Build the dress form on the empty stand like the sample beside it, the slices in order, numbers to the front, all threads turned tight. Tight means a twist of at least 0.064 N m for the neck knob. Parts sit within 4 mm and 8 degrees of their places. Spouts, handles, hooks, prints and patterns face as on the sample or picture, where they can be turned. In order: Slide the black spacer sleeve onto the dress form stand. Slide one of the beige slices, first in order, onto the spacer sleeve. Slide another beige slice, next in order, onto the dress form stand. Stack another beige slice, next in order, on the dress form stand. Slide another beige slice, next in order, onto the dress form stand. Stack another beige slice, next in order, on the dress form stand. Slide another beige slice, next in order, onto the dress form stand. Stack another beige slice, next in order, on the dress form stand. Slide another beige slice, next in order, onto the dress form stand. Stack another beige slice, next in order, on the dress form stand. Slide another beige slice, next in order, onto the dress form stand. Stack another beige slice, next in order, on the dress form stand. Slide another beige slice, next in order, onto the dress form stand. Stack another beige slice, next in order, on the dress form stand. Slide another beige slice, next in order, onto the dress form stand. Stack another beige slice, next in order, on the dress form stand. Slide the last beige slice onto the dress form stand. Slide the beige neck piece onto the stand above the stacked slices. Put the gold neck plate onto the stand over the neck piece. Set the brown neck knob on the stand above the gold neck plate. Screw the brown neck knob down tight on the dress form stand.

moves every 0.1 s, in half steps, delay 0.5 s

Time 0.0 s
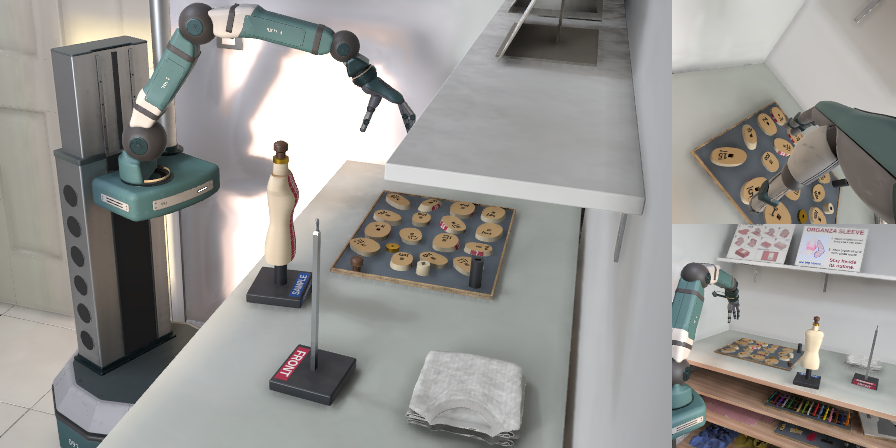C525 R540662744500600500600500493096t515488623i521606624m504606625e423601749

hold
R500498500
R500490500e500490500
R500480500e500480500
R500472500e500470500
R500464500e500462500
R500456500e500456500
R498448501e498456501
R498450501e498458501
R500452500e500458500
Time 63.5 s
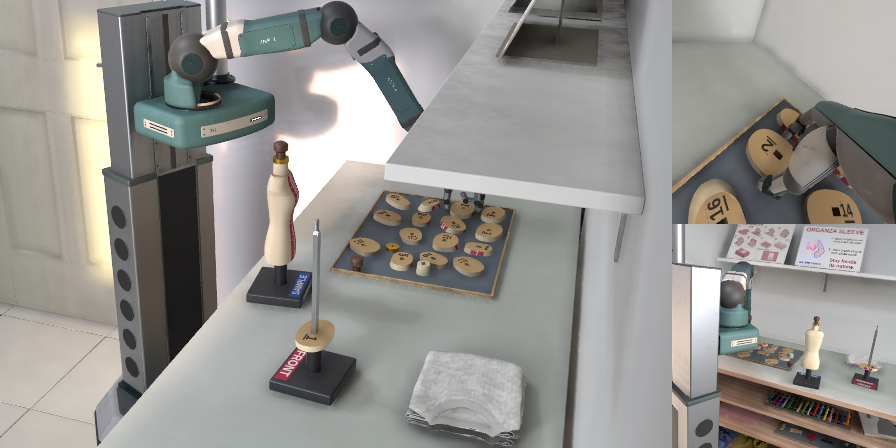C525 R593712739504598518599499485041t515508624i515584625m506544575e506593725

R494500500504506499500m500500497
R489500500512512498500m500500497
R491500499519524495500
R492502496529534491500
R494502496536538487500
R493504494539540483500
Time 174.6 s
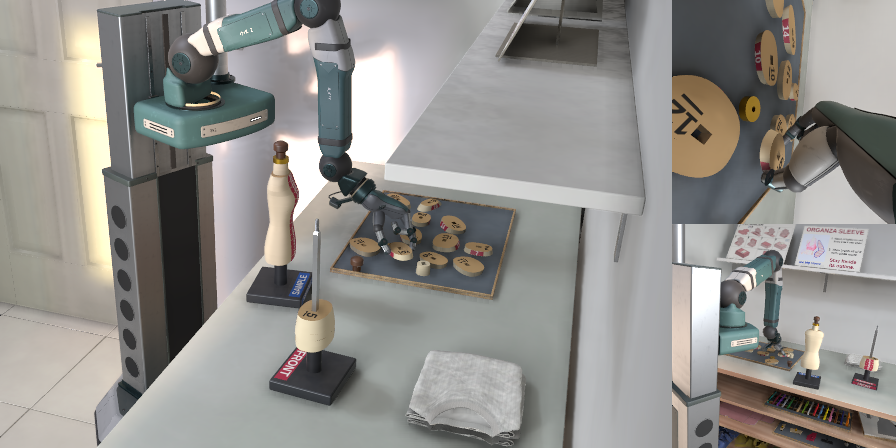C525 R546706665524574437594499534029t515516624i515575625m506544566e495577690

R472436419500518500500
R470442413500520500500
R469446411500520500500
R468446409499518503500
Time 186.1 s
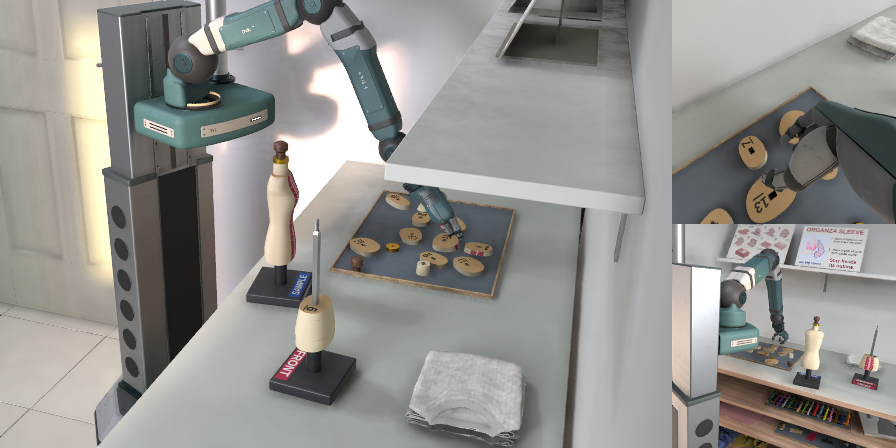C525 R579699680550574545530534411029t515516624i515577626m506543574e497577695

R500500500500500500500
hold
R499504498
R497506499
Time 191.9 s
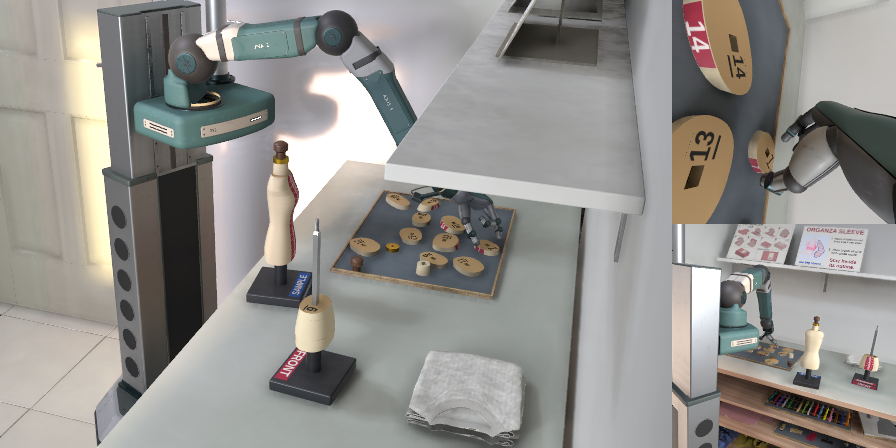C525 R599709685531579448587499549035t515512624i515581626m506543574e506595704

hold
hold
Rt500505500i500495500
hold
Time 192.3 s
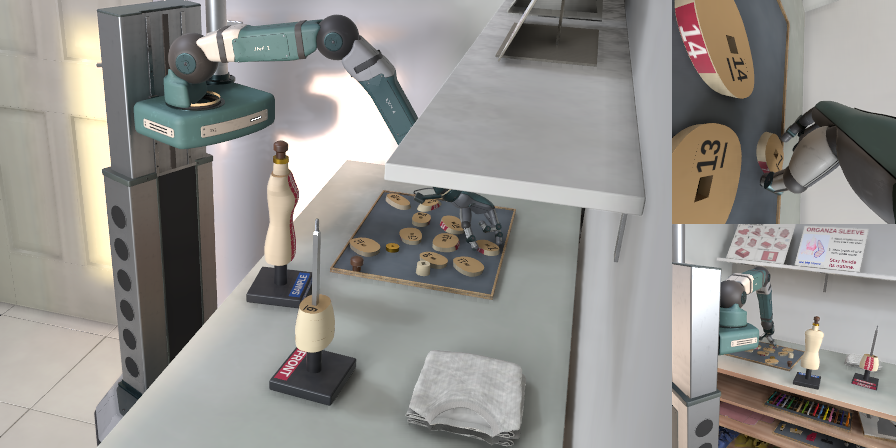C525 R599712685528582450589499546035t515512624i515581626m506543574e506597704

Ri500495500
Rt500504500i500495500
Rt500504500i500494500
Ri500498500
Rt501503499i501497499
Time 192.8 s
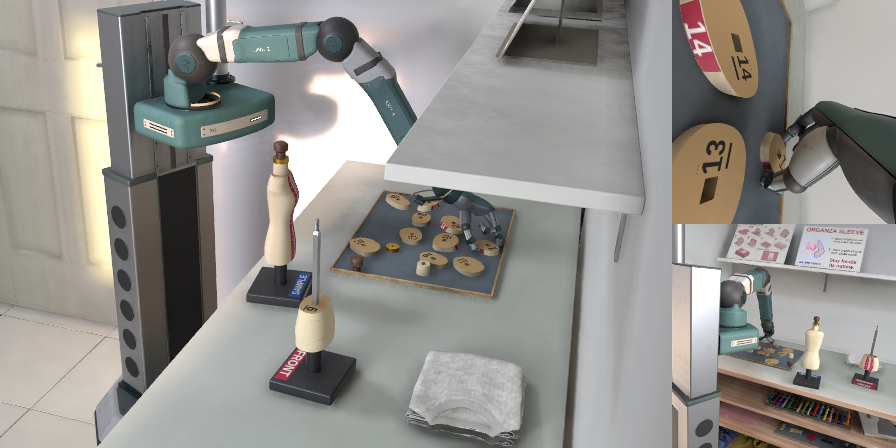C525 R599712685528582449589499547032t515514624i515579626m506543574e506598704

Rt501505499i501495499m500500497
hold
R498500501494494496500t500506499i500494499m500500497
R499502503486488492500m500500497
R497502503478484487500m500500497
R494504502475482484500
R496504500477486485500t501505500m500500497
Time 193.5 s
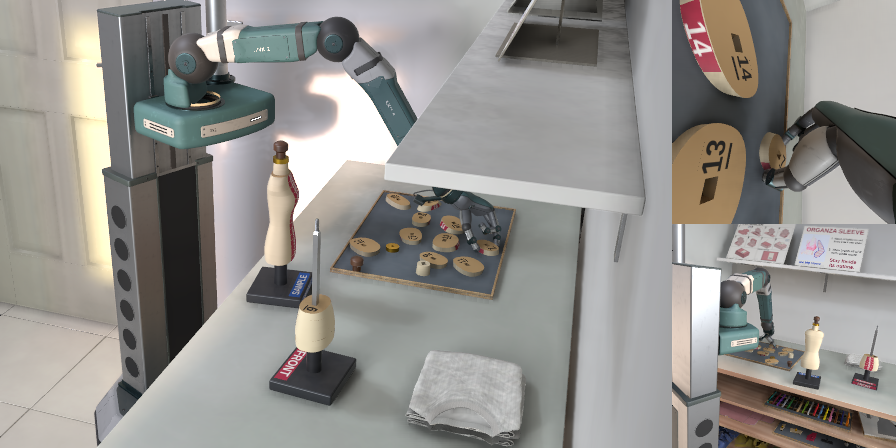C525 R599712685528582449588499547026t515517624i515574625m506544573e506598704

R497502499486492490500
R500498500497498497500
R500496500506504504500
R501494497514508510500
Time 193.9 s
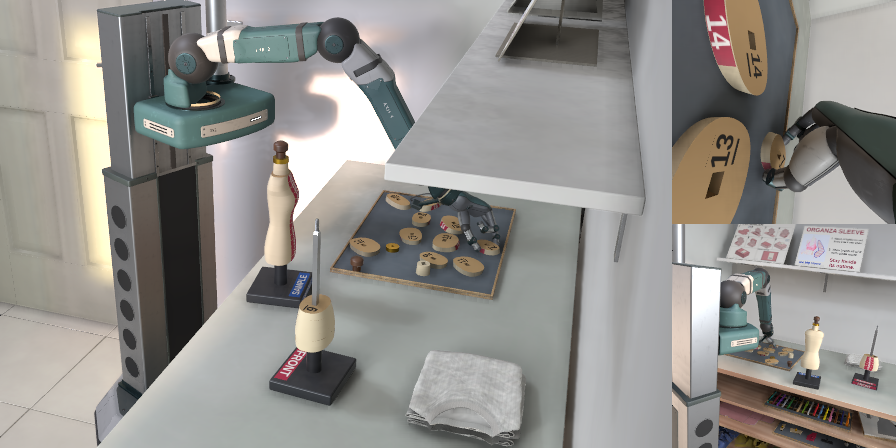C525 R599712685536575444585499553026t515518624i515574625m506544569e507599705

R503492497518512513500
R504492499514510510500
R502492499511508507500
R500486500
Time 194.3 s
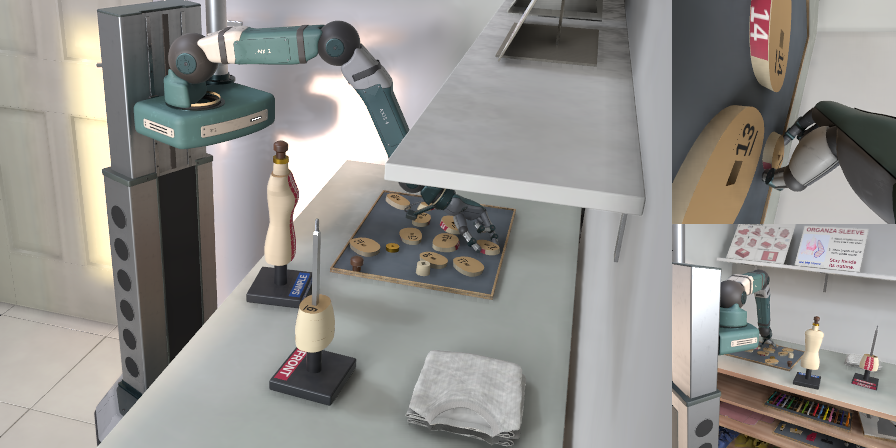C525 R599712685545566440581499559026t515517624i515574625m506544566e507600705

R500480500
R500478500
R500480500
R500488500
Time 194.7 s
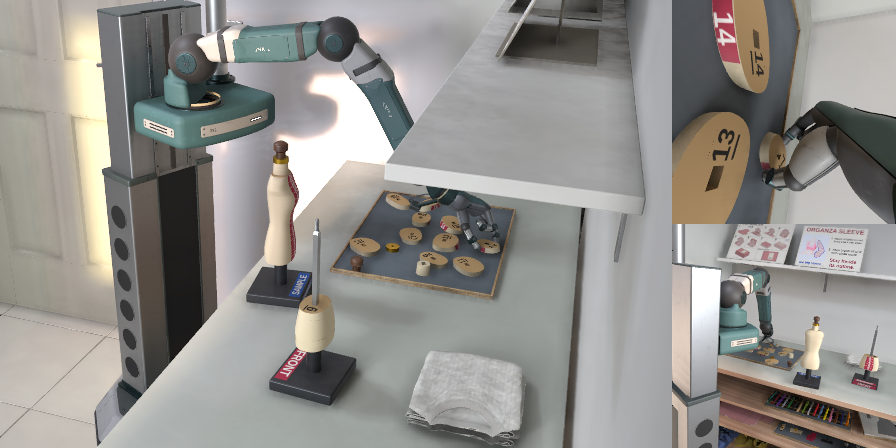C525 R599711685535576445585499552026t515517624i515574625m506544566e506598705

hold
Rt499506499
hold
R499498498
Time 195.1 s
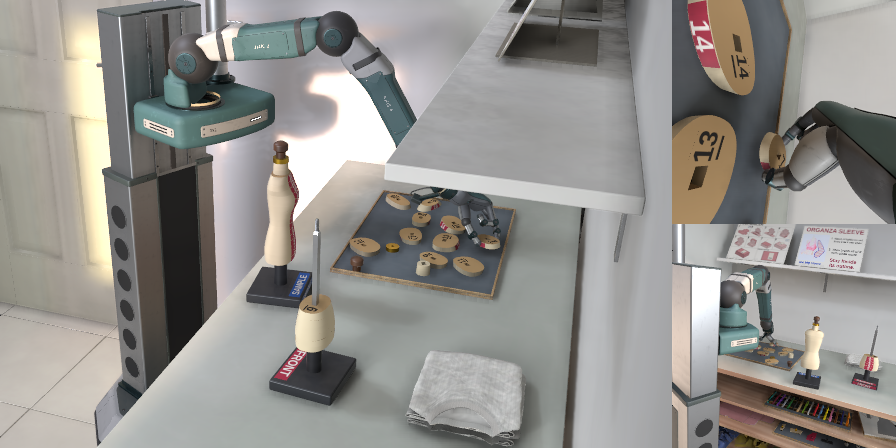C525 R599708685534577446586499551026t515517624i515574625m506544566e506594705

R499484498
R496468495
R489450487500502500500
R482436475500504500500
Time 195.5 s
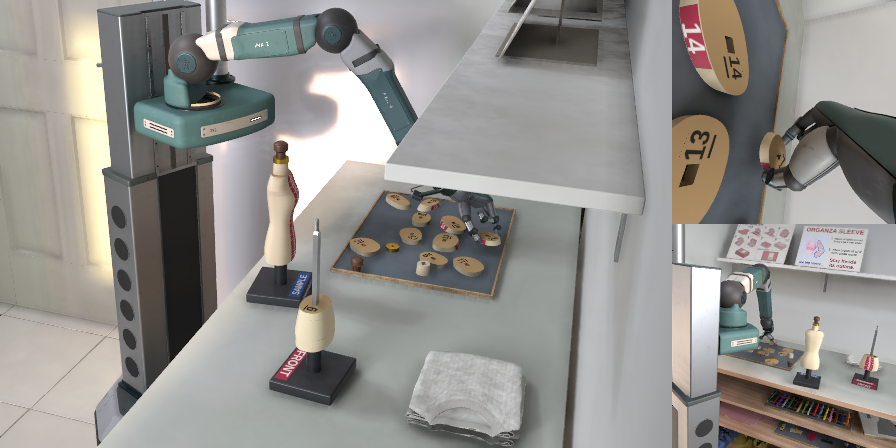C525 R599707685534577446586499551026t515518624i515574625m506544566e505594705

R471428457500508500500
R461430440501512502500
R452436428501514502500
R445446422501516502500
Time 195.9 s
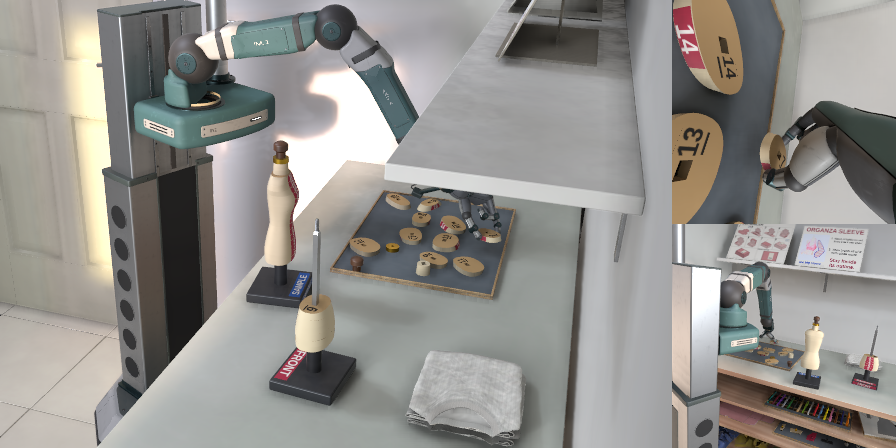C525 R598703685534577445586499551026t514518624i515574625m506544566e505591705

R444452418500516500500
R443456415500518500500
R443458415501518502500
R443458415501518502500
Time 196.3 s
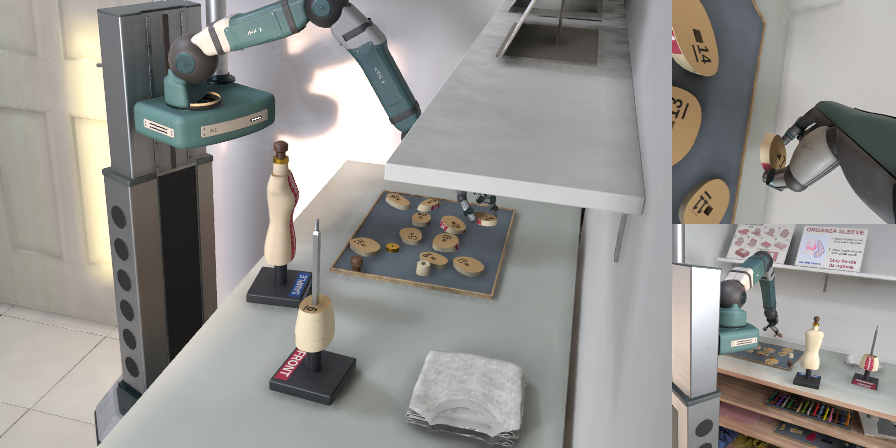C525 R592689677531577444589499547026t514518624i515574625m506544566e499577701

R443458415501518502500
R442458413500518500500
R442458413500520500500
R443460415503520501500
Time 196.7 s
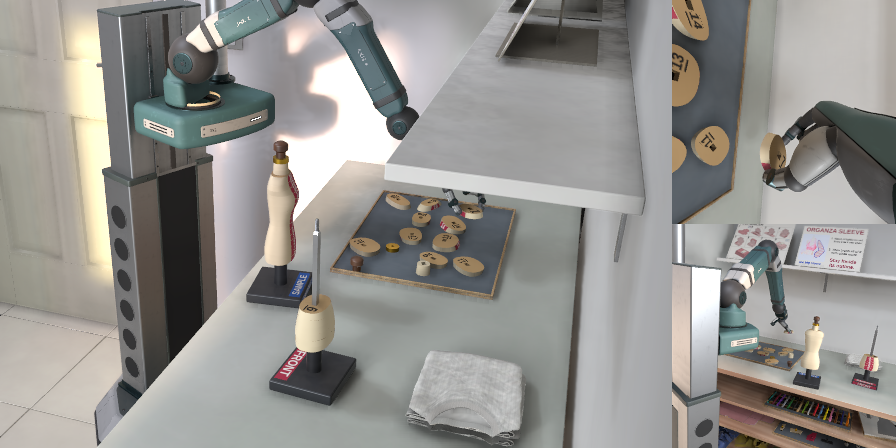C525 R580678660524577441593498536026t514518624i515574625m506544566e490566695

R443458415501518502500
R441458415501518502500
R441458415500520500500
R440458413500520500500
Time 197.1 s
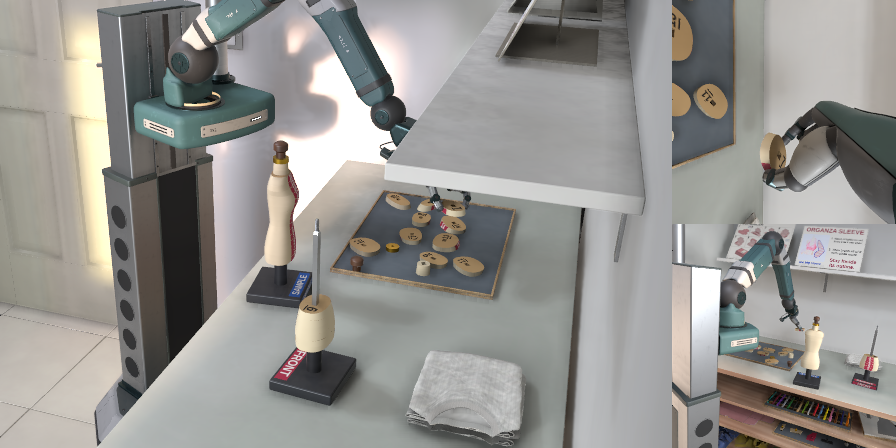C525 R568669642516578439597499523026t514518624i515574625m506544566e482559689

R440458413500518500500t502505500
R443458415500518500500
R441460415501518502500
R440458413503518501500t500506499
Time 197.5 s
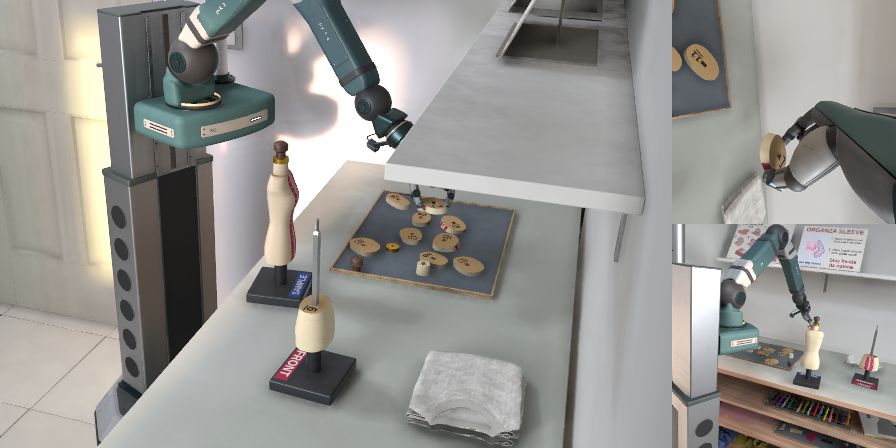C525 R556660625507579439600499510026t514518624i515574625m506544566e473553685

R441458415502518499500
R441458415500518500500
R441458415500518500500
R441460415500518500500
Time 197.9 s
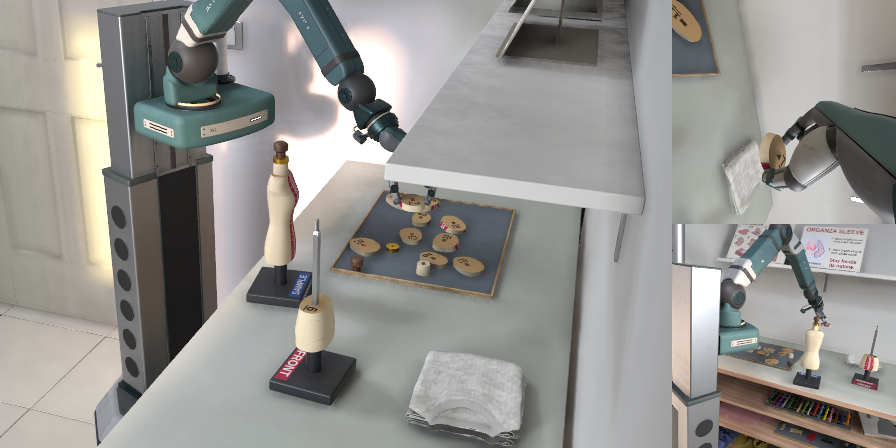C525 R543652607498579439600499496026t515517625i515574625m506544566e465550681

R440462413500518500500
R438466414500516500500
R438472414500516500500
R439476416500516500500
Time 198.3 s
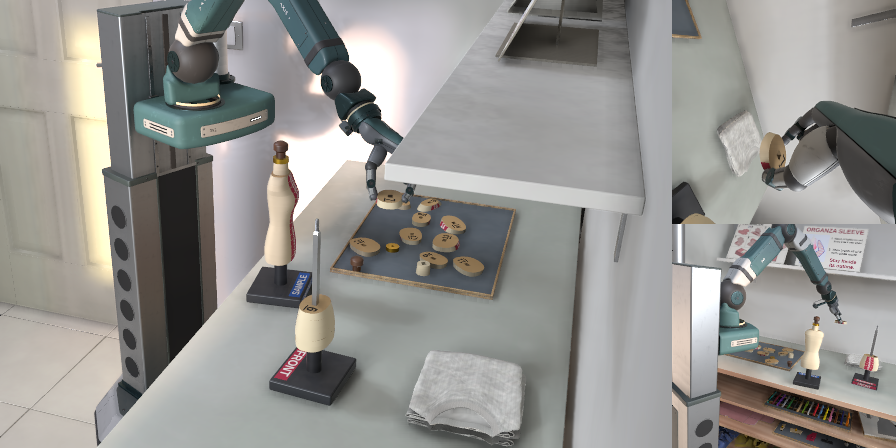C525 R531643590490580440598499482026t515518624i515574625m506544566e459548677

R444484425500514500500
R453494436500510500500
R466498455498508501500
R478502470
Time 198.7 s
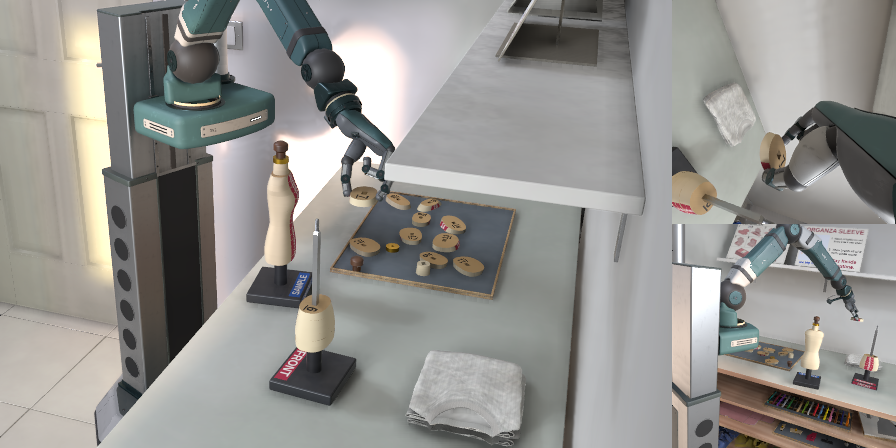C525 R518635572483580443595499470026t515518624i515574625m506544566e455549672

R488502485
R496500495500502500500
hold
hold
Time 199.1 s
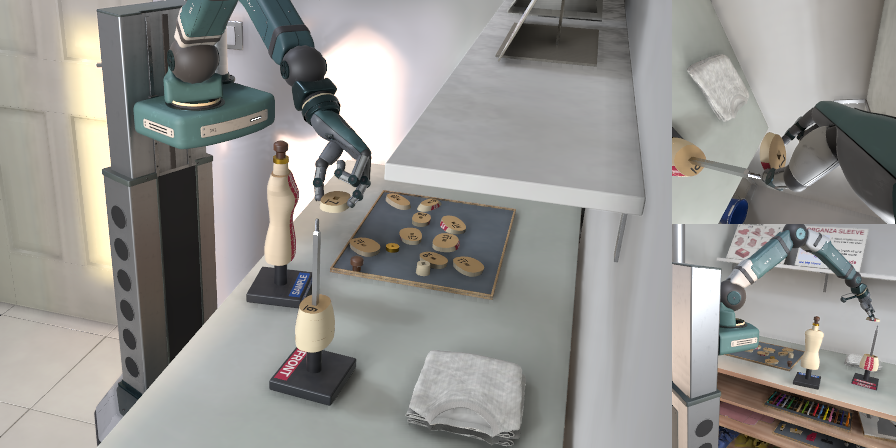C525 R507631556477580445592499460026t515518624i515574625m506544566e452553665

R490500502
R480502503500502500500
R482506503
R490514502500502500500
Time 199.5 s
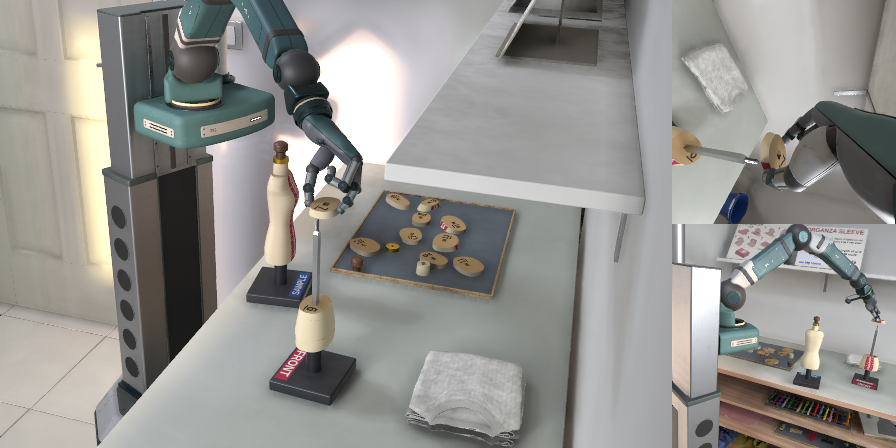C525 R504631552476580445591499458026t515518624i515574625m506544566e452555663

R496518501
R498520501
R500516500
R500514500
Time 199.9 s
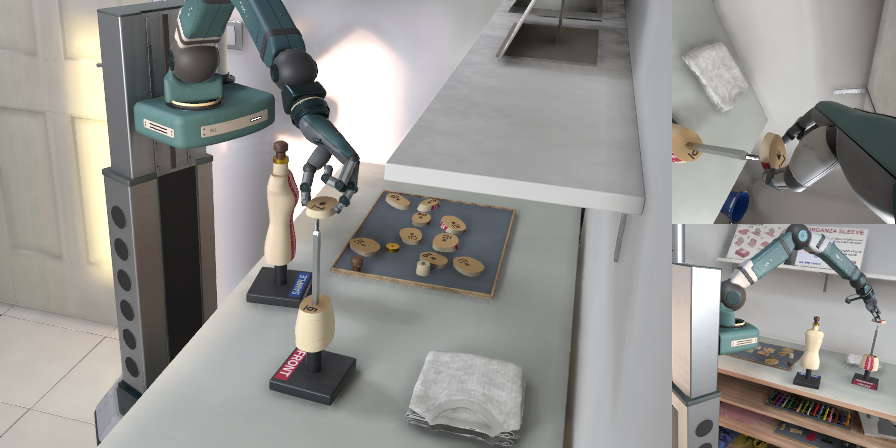C525 R502631552475580446591499457026t515518624i515574625m506544566e451554664

Rt499505499
hold
hold
hold
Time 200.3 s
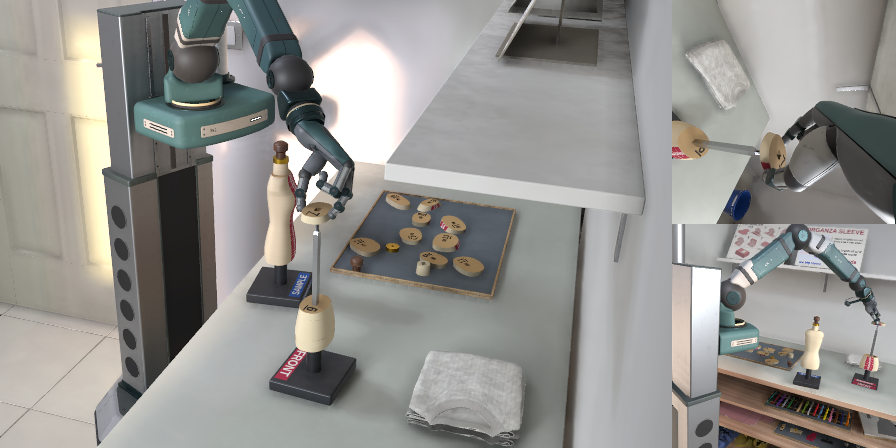C525 R500635553475580446590499457026t515518624i515574625m506544566e451555663

R500508500
R500514500499502498500
R500518500
R500520500
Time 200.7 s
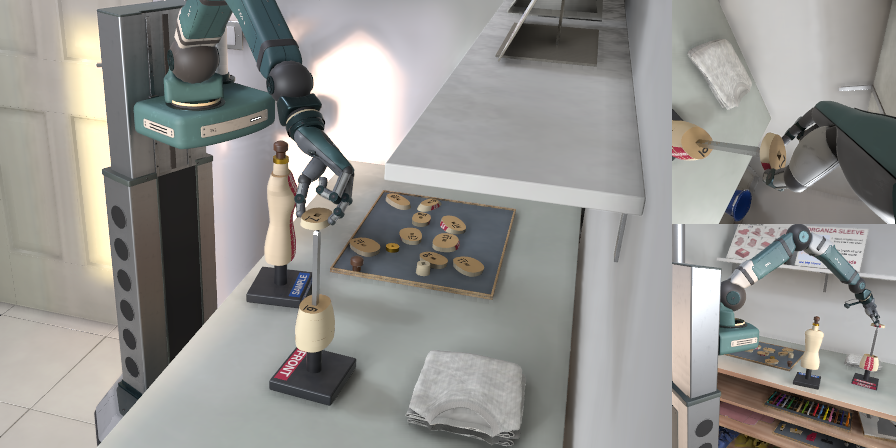C525 R500637553475580446590499457026t514517624i515574625m506544566e451555663

R500520500
R500520500
R500524500
R500528500
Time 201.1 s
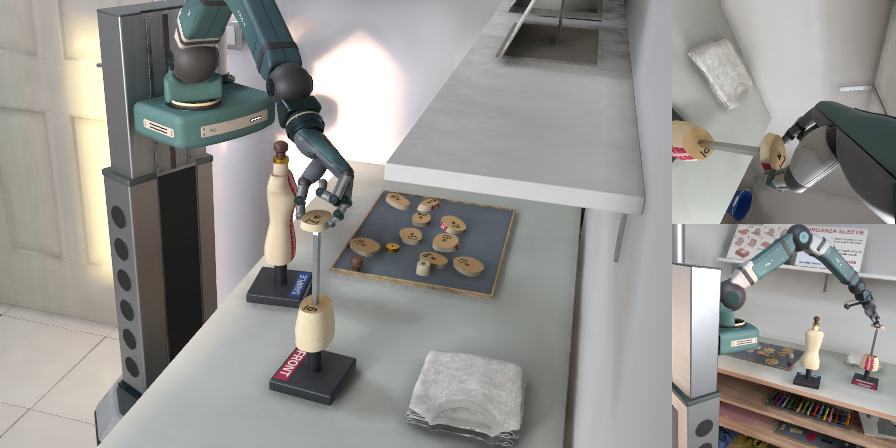C525 R500639553475580446590498456026t514517624i515574625m506544566e451556662

R500540500
R500552500
R500564500
R500570500
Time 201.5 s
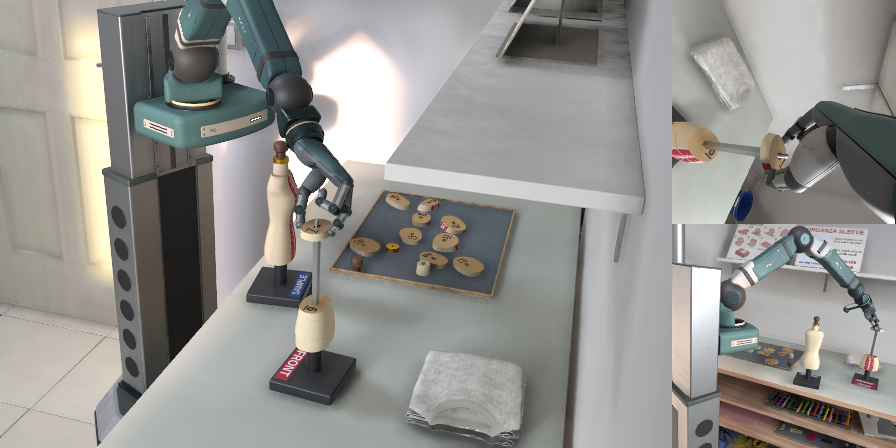C525 R500643553475580446590498456026t514517624i515574625m506544566e452558661

R500572500
R499570498500500500500
R500560500
R500548500
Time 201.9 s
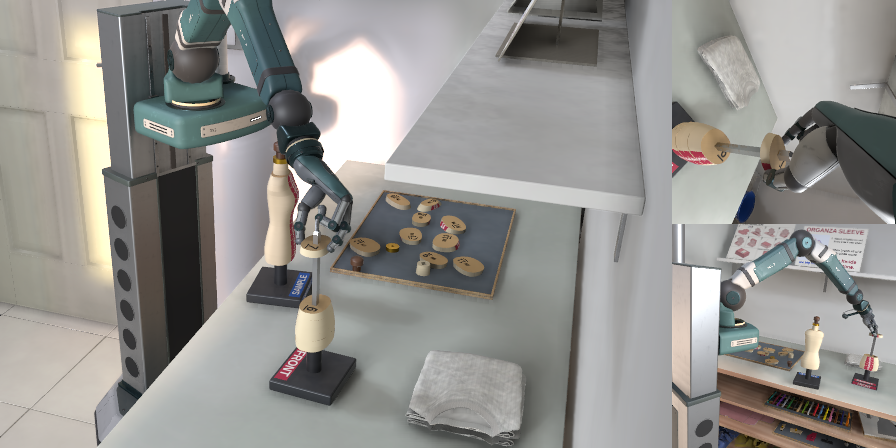C525 R500651553475580446590498456026t514517624i515574625m506544566e453560658

R500536500t501506500i501495500
R502524499
R502518499
R500512500t500504499i500496499
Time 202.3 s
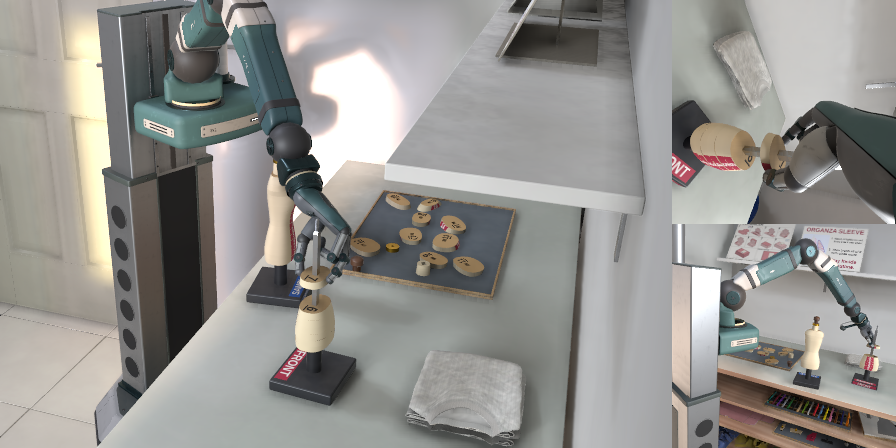C525 R500666553475580446590499456026t514517624i515574625m506544566e455568654

Rt500501500i500499500
Rt500499500i500501500
Rt500497500i500503500
Rt500495500i500505500
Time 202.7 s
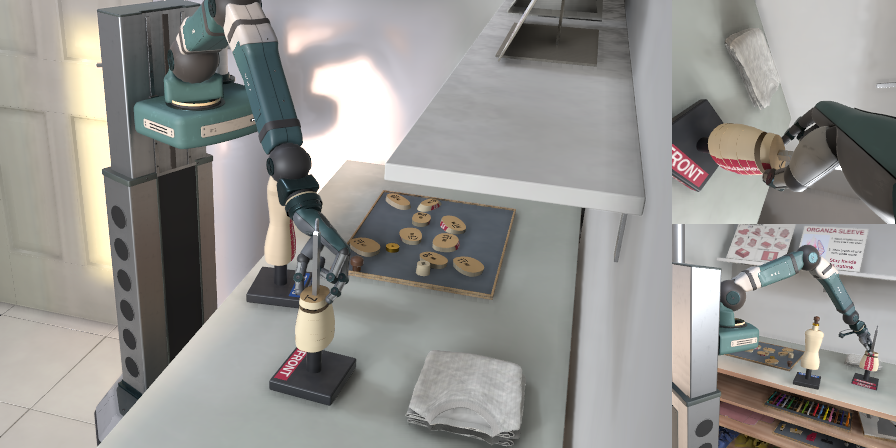C525 R500674553475580446590499456026t514518624i515574626m506544566e456572651

Rt500493500i500508500m500499503
Rt501496500i500506500m500498505
Rm500498507
Rm500499507
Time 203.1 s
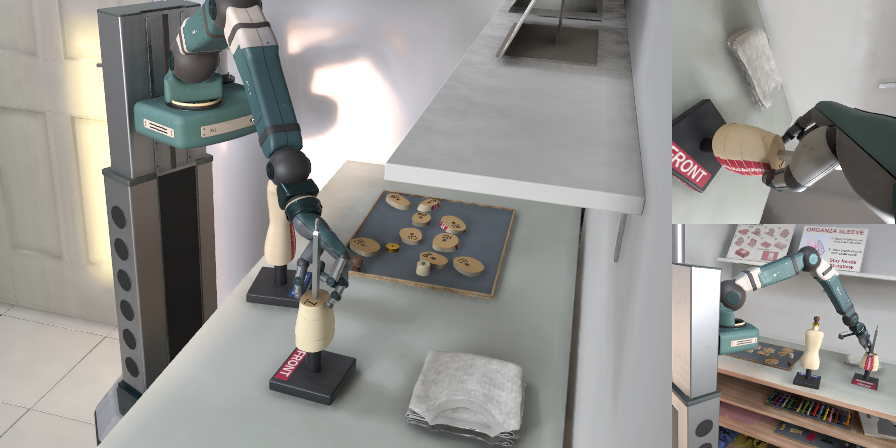C525 R500675553475580446590498456028t514516624i515576626m506544566e457573651

Rm500501506
R500502496m500502506
Rm500503506
Rm499503506
